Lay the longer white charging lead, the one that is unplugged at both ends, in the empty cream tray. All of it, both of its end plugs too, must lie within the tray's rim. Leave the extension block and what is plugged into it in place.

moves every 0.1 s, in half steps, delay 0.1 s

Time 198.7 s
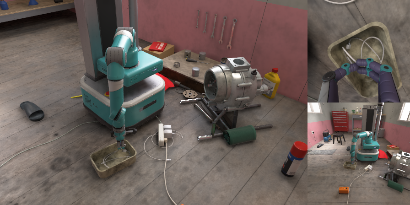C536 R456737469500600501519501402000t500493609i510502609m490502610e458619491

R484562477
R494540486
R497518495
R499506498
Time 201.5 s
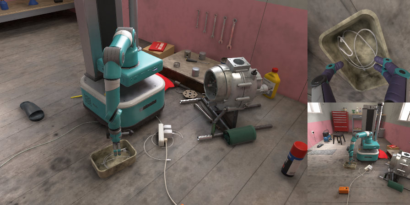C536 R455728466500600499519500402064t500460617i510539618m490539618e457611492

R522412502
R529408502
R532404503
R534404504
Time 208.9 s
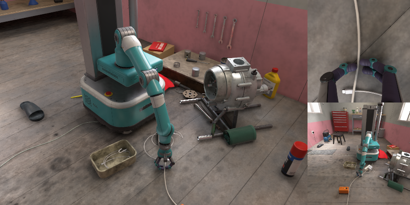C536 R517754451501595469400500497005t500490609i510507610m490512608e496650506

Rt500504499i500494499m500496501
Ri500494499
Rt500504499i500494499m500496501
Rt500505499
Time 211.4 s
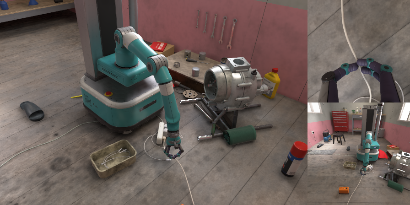C536 R531739459508594466402501481000t500492609i510503610m490510609e507629506

R542512514495478496500
R535524510497482497500
R524532505497488497500
R515538498497492497500
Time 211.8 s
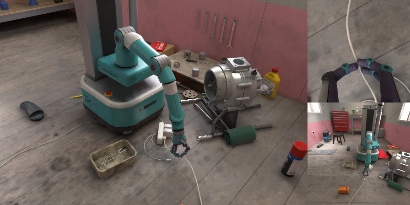C536 R540742461515592464406503467000t500492609i510503610m490510609e509635509

R510540494499492498500
R506540493498494499500
R506536493498494499500
R504520495
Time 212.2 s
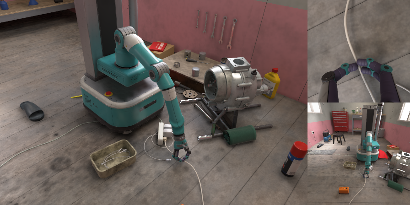C536 R542750461518591464407503462000t500492609i510503610m490510609e506647512

R501506498
hold
hold
R495502495500504500500
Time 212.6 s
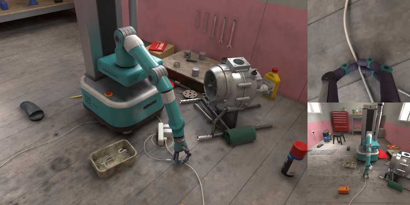C536 R542752460518591464408503461000t500492609i510503610m490510609e506648512

R490502491500510500500
R486502490500512500500
R485502487500512500500
R487504488500512500500
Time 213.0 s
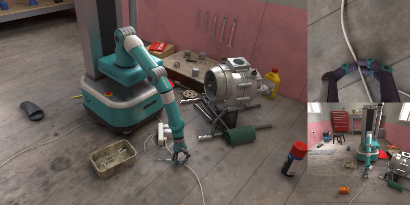C536 R540753458516591463406503467000t500492609i510503610m490510609e505650512

R490502491500510500500
hold
R498500499
hold
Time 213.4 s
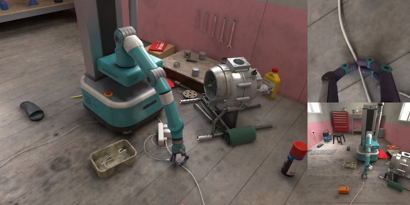C536 R538753457514591462404503473000t500492609i510503610m490510609e504651512

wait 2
Rt500500498i500500499m500502500
Rt500493499i500510499m500506500
Rt500488499i500516499m500509500
Rt500488501i500516500m500509501
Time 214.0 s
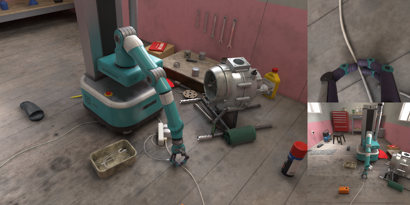C536 R538753457514591462404503472010t500487608i510509609m490514608e504651512

hold
Rt500497500
hold
Rm500502501
Rm500503501
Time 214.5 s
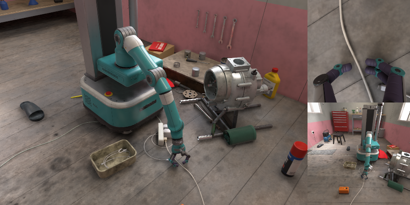C536 R538753457514591462404503472025t500480608i510520610m490519609e504651512

R498498499t500497500i500503500m500506501
R498486501502500501500t500493500i500507500m500511501
R498472506504498501500t500496500i500503500m500506501
R497464510506496502500t500491501i500510501m500510501
R495462511506494502500t500489506i500516510m500514510
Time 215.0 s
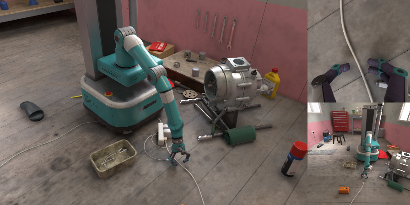C536 R537749458514592464404503472036t500475608i510524610m490527610e506643509

R494450515505486504500t500485512i500517512m500515512
R493436517505478504500t500488511m500510510
R489426518507476504500
R485422516507476506500
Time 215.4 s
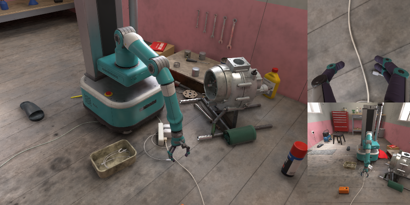C536 R536737461516594469408502460068t500459620i510542621m490542621e507625506

R481418515509476507500
R480418513512478508500
R480416511512478508500t500499500
R478414510510478507500
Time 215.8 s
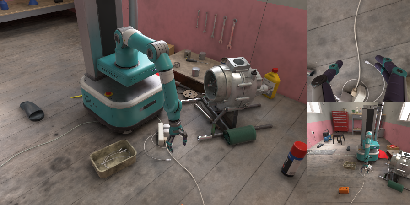C536 R532719464516596477416501446069t500458621i510542622m490542622e504606505

R479426507509482507500
R484444504507488506500
R491468502505494504500
R498488501
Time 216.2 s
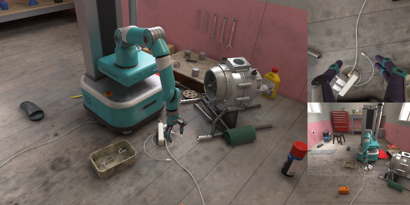C536 R528705465514598483423500436070t500457621i510542622m490542622e500595506

hold
hold
hold
hold
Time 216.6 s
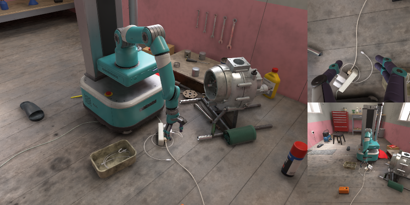C536 R528704465514598484423500436070t500457621i510542622m490542622e500595506

hold
hold
hold
hold
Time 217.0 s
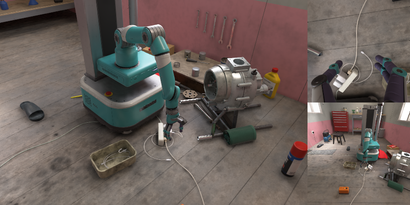C536 R528704465514598484423500436070t500457621i510542622m490542622e500595506

hold
hold
hold
hold
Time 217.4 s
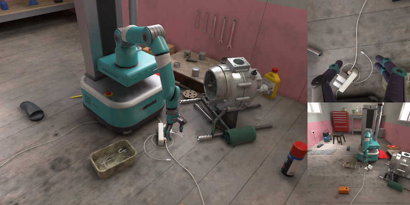C536 R528704465514598484423500436070t500457621i510542622m490542622e500595506

done
